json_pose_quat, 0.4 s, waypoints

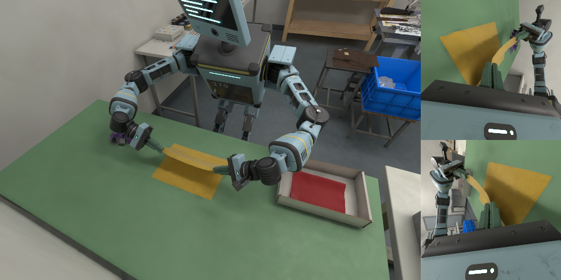R 637 -117 106, 0 89 -46, 48 -41 -77, 2. L 642 152 103, 0 -88 -47, -47 -41 78, 2. Base. Camera 1038 339 751, -60 -31 -73, -41 91 -5
{"right": {"position": [0.637, -0.117, 0.106], "rotation": [0.501, -0.828, -0.213, -0.131], "gripper": 0.002}, "left": {"position": [0.642, 0.152, 0.103], "rotation": [0.500, 0.831, -0.209, 0.127], "gripper": 0.002}, "base": [0.000, 0.000, 0.000]}

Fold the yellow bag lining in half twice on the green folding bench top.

{"right": {"position": [0.682, -0.116, 0.045], "rotation": [0.448, -0.891, -0.066, -0.034], "gripper": 0.000}, "left": {"position": [0.686, 0.154, 0.044], "rotation": [0.442, 0.894, -0.065, 0.031], "gripper": 0.000}}
